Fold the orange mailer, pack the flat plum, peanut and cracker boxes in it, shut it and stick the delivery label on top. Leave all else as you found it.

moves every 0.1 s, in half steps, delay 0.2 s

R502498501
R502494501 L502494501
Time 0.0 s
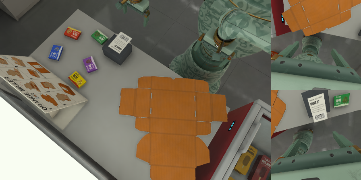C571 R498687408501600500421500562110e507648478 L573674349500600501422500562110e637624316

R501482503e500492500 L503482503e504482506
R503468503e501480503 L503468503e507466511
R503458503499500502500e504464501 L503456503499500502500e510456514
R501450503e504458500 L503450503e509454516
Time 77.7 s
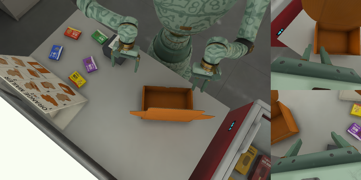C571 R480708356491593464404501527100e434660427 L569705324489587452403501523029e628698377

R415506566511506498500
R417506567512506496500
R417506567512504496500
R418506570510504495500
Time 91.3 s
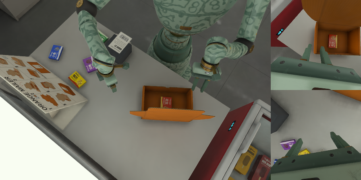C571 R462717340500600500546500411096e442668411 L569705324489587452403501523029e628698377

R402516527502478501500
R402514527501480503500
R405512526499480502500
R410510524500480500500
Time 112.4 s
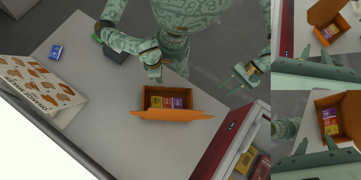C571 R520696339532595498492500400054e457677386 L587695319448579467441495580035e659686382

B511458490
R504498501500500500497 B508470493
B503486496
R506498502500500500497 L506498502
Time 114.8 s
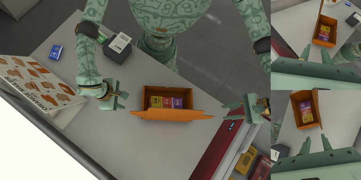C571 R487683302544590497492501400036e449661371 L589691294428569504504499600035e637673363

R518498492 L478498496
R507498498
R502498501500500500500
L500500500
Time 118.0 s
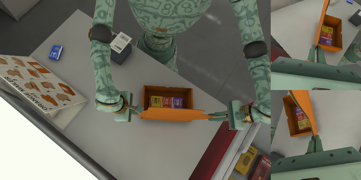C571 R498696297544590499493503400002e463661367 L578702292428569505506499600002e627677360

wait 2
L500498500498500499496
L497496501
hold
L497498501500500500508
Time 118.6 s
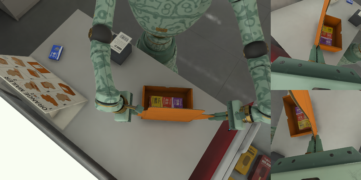C571 R498696297544590499493502400002e463661367 L578702292428569505506499600001e627676360

hold
hold
hold
hold
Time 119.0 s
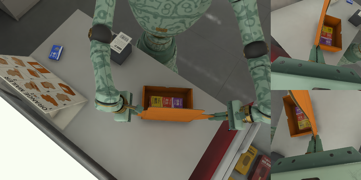C571 R498696296544590499493502400002e463661367 L577701292428570505506499600002e627676359

R502500507497512501500e493526512 L500498506497490501500
R503500514496526500500 L500498511497476501500
R505500521496544500500 L498498516500458500500e528544557
R506500524498560499500 L498498523500440500500e532552574
R511500523500568500500 L495500526500430500508e532548580
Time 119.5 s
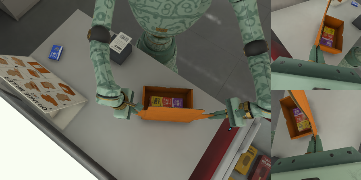C571 R498696299542590488473500404002e458669372 L577701294429570491487500599002e631682367

R513500522500572500500 L493500525502428501500e520540572
R514500518501574498500 L489498524501430503500e503538559
R515500516501574498500 L484498520499428502500e482540547
R518500515498572499500 L483500517499426502508e456546537
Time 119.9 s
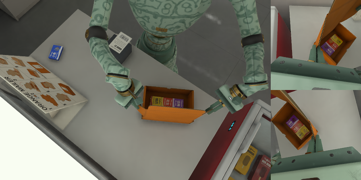C571 R501696303530590468427500431002e455678379 L575702299444570456439500579003e635692383

R520500514496572499500 L481500516497426503500e431552530
R523502513494572498500 L479502516494426504508
R523502513493568497500 L482502513492430505500
R521504512486560497500 L482504513487438506508
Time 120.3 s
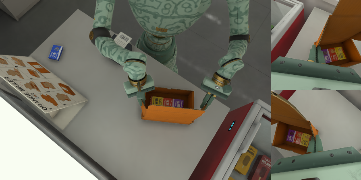C571 R505696306511589456404499473002e458681380 L571702303470568433409501542004e627700388

R518506513482550497500 L487506512483446506500
R514510518476536495500 L492508514476460506508
R509514522469522497500 L496512516470474506500e510508542
R503518525466512500500 L500514517466488504508
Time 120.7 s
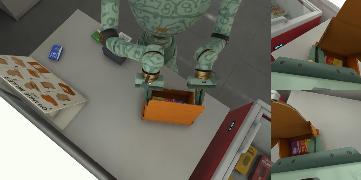C571 R510698310491582443402501518002e468688383 L566703306501557418400498497006e606709398

R502520524465504502500 L504516517465496502500
R500524523465498502500 L504520517466500500500
R498528523466496504500 L504520517466504500500
R499526519471496504500 L503520514468504499500
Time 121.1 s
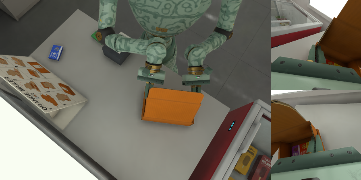C571 R511702315487563423402506521002e460693391 L566707310504533406400494493006e616709407

R498526516475496503496 L505518510473502498500e526494516
R495530513483496504500 L502516505482504497500
R493522508490496503517 L504508500488502498500
R493514506499494504500 L509504499494500498508
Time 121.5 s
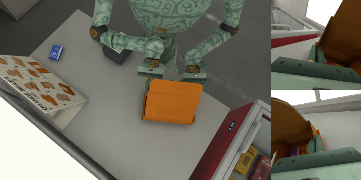C571 R511705318488544411401506516002e453694395 L566711312500513401400493499005e623707411

R495502507502494505500
R498492516502494505500
R500484530503494503500e489500507
R499474538505490504500e482496508
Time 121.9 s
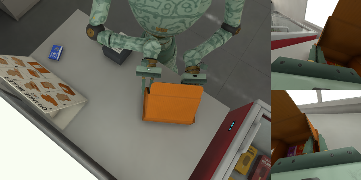C571 R510706319491543410401503512020e450694396 L567712312500510401400494500004e624707411

R496466539505484508500e472490507
R490464520509478510500e460472493
R482464496514470514503
R475460480519458518500
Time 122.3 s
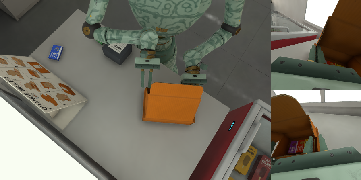C571 R509699327499547412400497499020e443691397 L567712312500510401400494499004e624707411

R471454474524448522500
R467448473527440525500
R467444475529438526500
R481444476531436525500
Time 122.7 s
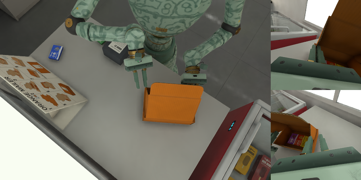C571 R504691323519560422407486467023e431677393 L567712312500510401400494499004e624707411

R504450478529436524504
R533460485529436524500
R559468490529436526500
R576474492529438526500
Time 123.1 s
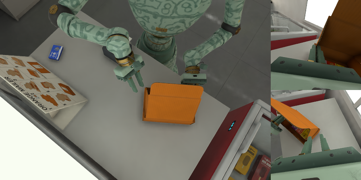C571 R502680318536580452437483425027e423655386 L567712312500510401400494499004e624707411

R581478496527442525503
R585484500523450519500 L500500500502500501508
R585492502516464515500
R568500502508482507500
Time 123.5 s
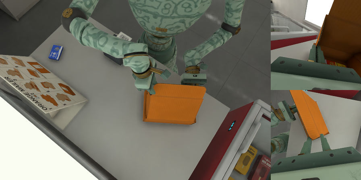C571 R521675316533594490485495401030e449639366 L567712312500511401400494499003e624707411

R546502502
R521502501
hold
R502500501 L502500501499498502500
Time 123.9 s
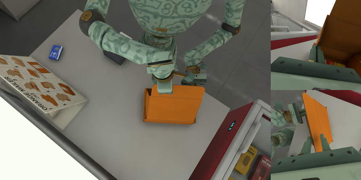C571 R532675316531595497493499400030e460637363 L567712312500511401400494499003e624707411

hold
hold
R499512508500498500500 L500500500500500500490
R498526516
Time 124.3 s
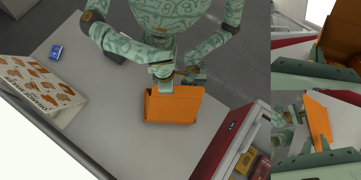C571 R532675316531595496493498400030e460637363 L567712312501511401400494499003e623707412

R500532522502498501500
R502536524504498500526 L502500501
R503542516
R501546503504500500530
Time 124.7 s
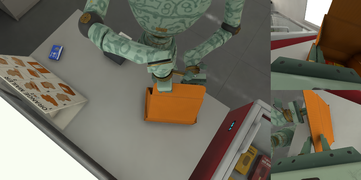C571 R532681321531595498494500400042e458641364 L567712312500510401400495499001e624707411

R500550494506500500500
R499550487506500500497
R500568478
R501576475506500500484
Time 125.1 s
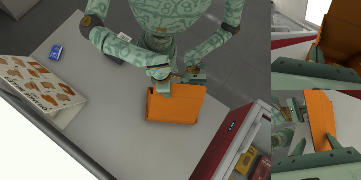C571 R531687321531595499494501400072e458645364 L567712312501510401400494499001e623707411

R502544484491500501500
R500536487476498502471
R500530483468498501500
R501540485473502498500
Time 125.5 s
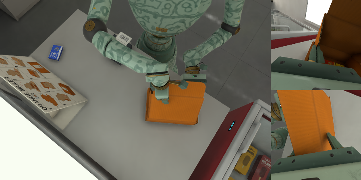C571 R531694316529595489495490401055e458650365 L567713312501511401400494498001e623707411

R503542486487502495500
hold
hold
hold
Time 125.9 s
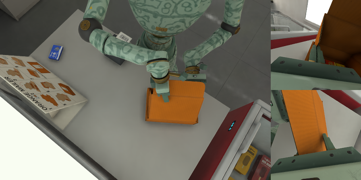C571 R531695314528592473496473404046e455652367 L567713312501512401400494498001e623707412

R503522497508502496506
R503502499508502496519
R503468503 L497494501493502502500
R504428506504500495505 L496498505490502503500
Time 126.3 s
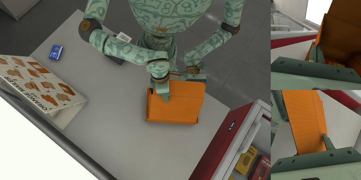C571 R531695315528592474495474404061e455652366 L568713312501512401400495498001e623707412

R505408508 L498500506493502502500
R506404507503500499488
R513414499506502500500
R519434490515502499469
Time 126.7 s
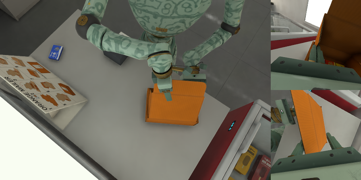C571 R532679315530592476495476403070e454644365 L567712312501507400400493499001e623707412

R525466479524504498500
R525498473529504498497
R517520477522502498500
R508528484511502498500
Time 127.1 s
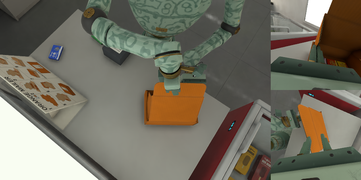C571 R537669312530595491492493401030e467633362 L567712313501508400400494499001e623707412

R501520492
hold
hold
hold
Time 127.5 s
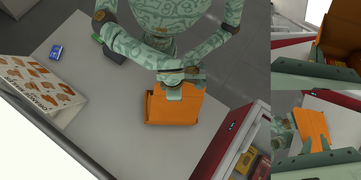C571 R538673309531595496491499400030e471634361 L567712312500508400400494499001e623707412

hold
R494510515500492500500
R491520529500484500500
R494526532502488501500
R498530529504496501520
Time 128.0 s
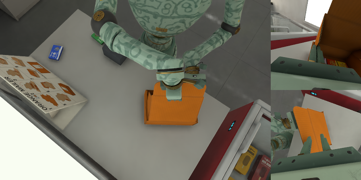C571 R537674311531595497495498400030e468637362 L567712312500508400400494499001e623707412

R501540520504498500500
R502546507504500500537
R498550499506500500500
R498552493506500502500
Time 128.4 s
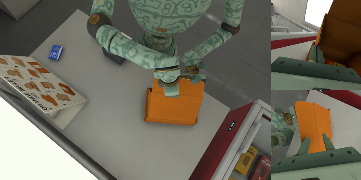C571 R537681316532595500499501400064e466642362 L567712313500507400400494500001e624707412

R499556485510500502500
R501552481513500500488 L500494500
R499540480494500500500
R498524482472500500484
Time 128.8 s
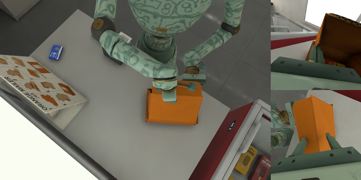C571 R537691315531595507499507400068e470646362 L567713312501508400400495499001e623707412

R499516485461500500500
R499514485463502501500
R501514485476502502500
hold
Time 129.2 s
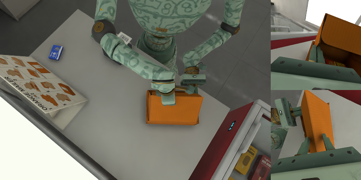C571 R537695311531594491500491400044e465650364 L568713312502509400400495498001e623707412

hold
hold
R499518491494500500496 L496490505495504502517
hold
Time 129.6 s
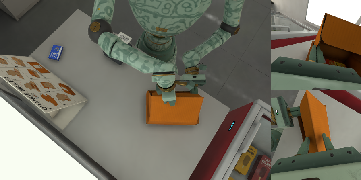C571 R537695311531594486500486401044e464650364 L568714312502510400400495497001e622707412

R500518489
hold
L499500502
L501500520500502500500
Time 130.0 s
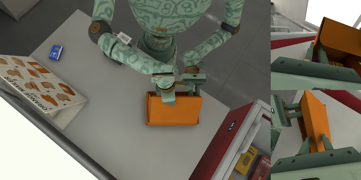C571 R537697310531594485500484401040e464652364 L567712313501508400400494499018e623707412

L503500542501504498500
L506500569502506494500
R500504500496502500497 L513496584505506493500e546478554
R498514512480504501500 L544492564504504495500
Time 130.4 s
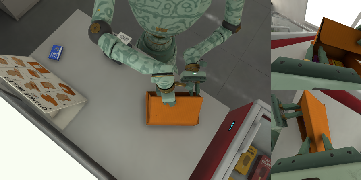C571 R537697310531594484500483401040e464652364 L568712319498508400400495501018e627705419

R499524525465506502504 L572488531501502498500
R500530528463504501500 L569488511498502499500
R501532526466502500500 L551490502
R500534522466500500500 L528494500
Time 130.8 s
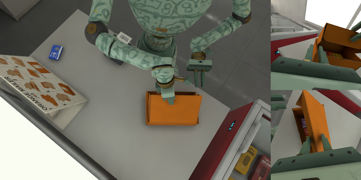C571 R537700313530589466497466406035e457657367 L579710331495511401400497504018e642696426

R501534520465500502500 L509498499
R502534518465500502500
R501532513468498501510
R501526509477498500500
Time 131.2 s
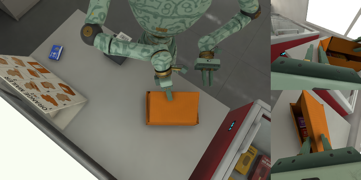C571 R537707318528577443497442419035e453667372 L584709331495510401400498505018e645694426

R502516507489500500513
R500510506522500500500
R501504509550500497519
R501504515556500498500
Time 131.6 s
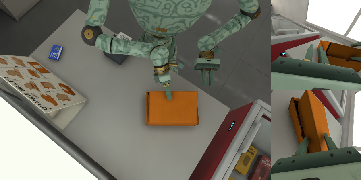C571 R537712320529569433498431428054e452672375 L584709331495510401400498505018e645694426

R502504522548500499505
R500510523539500500500
R501516520534500500500
R501522513528500500500
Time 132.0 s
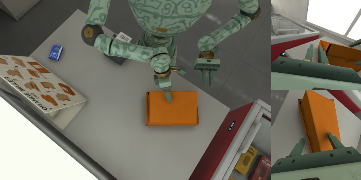C571 R537713323530589465497464407078e455663370 L584709331495510401400498504018e645694426

R501524509522500500500
R501524509515500499500
R500522506511500500500
R499518502506500500500
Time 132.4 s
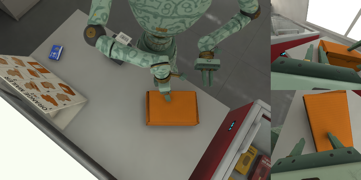C571 R538717325530594482497482402078e457664370 L584709331495510401400498504018e645694426

R499514502
R499510502
hold
hold
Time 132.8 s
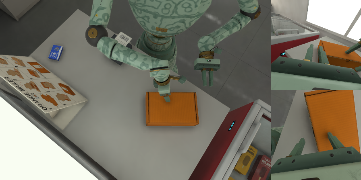C571 R538720326531594485497485401078e458665370 L584709331495510401400498504018e645694426

hold
hold
L500500500
L502502501
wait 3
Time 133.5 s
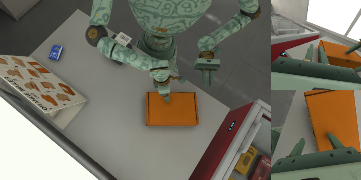C571 R538720326531594485497485401078e458665370 L584710331495510401400498505018e645694427

R499488502 L508494496500500500503e510494491
R497470501500500500497 L519488490500500500509e519486488
R487450501493502502500 L532482482e526476486
R473442505483504504495 L540476479500500500503
R459456508474506505500 L534478483
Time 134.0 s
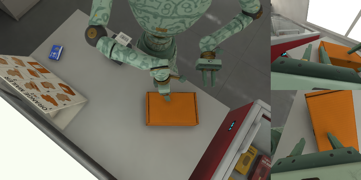C571 R537716326531594484497485401075e456662369 L587708329495510401400498504027e649691424

R443476510465508508492 L523486489
R424482514453510510500 L510494495
R410480517445512511492 L503498499
R405476520441512514500
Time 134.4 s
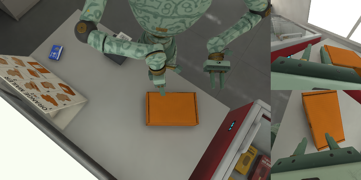C571 R528708328525590466494466406062e447659372 L593705326495510401400498505030e653687423

R402474521439512514491
R400474520437514513500
R400472522437514515492
R400470527437514515500
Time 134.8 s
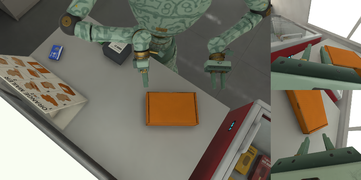C571 R508703332513568428491429430045e429663384 L594704325495510401400498505030e653687423

R402470527439514514493e448512581
R411474526444514513500e459504570
R424478525451510511500e470500557
R445484520464508510500e481498540
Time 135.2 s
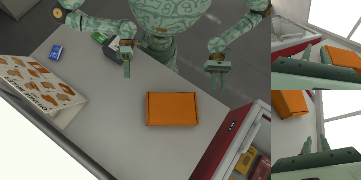C571 R486696337500529404494404471030e416667403 L594704326495510401400498505030e653687423

R466492511478506507500
R486496503
R496500500497502501497
R498500499499500502497
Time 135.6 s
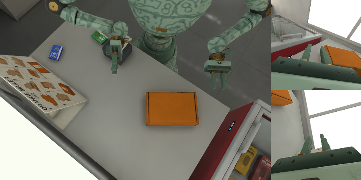C571 R473692341493501400499400499030e411667412 L594704326495510401400498504030e653687423

hold
R500500500500500500500
hold
hold
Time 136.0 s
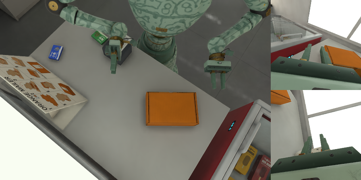C571 R473692341493500400500400500027e411667412 L594704325495510401400498504030e653687423

B499501498
B497505491
B494511482
B491516472
B489521463
